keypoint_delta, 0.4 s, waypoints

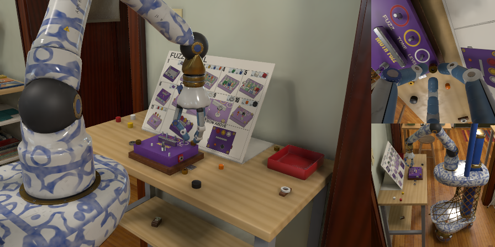R 23 361 903, 0 100 0, 100 0 -10, 20, tips 0 -18 146, 15 9 146, -16 9 147. Base. Camera 432, 0 34 94, 100 0 0

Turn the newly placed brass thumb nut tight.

R500500500516499470484499530t500500501i500500500m500500500 B500500500
